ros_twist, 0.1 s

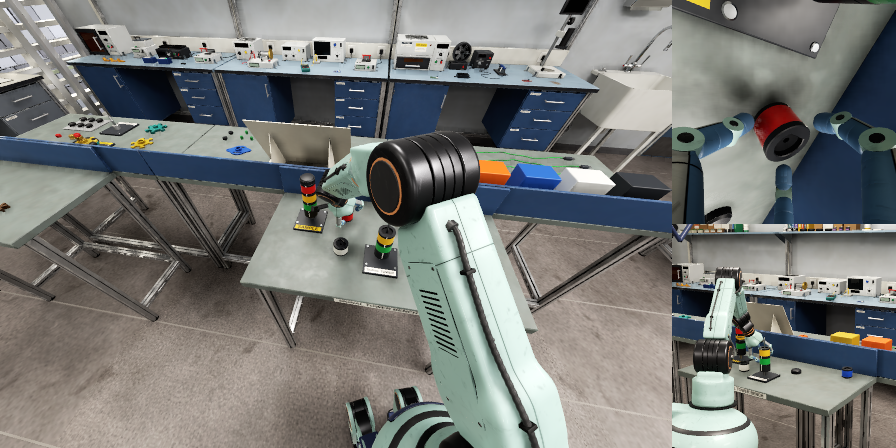R 641 43 905, 45 -28 -85, 72 -45 53, 66, tips 0 -41 146, 35 20 147, -36 20 147. Base. Camera 52 195 1501, 66 -13 -74, -19 -98 0

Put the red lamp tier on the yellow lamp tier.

twist: {linear: {x: 0.000, y: -0.005, z: -0.027}, angular: {x: 0.00, y: 0.00, z: 0.00}}
gripper: {position: 0.058}
thumb: {thumb_x: 0.000, thumb_y: 0.040, thumb_z: -0.001}
index: {index_x: -0.040, index_y: -0.030, index_z: -0.010}
middle: {middle_x: 0.050, middle_y: -0.030, middle_z: -0.010}
cmd_vel: {linear: {x: 0.000, y: 0.000}, angular: {z: 0.00}}
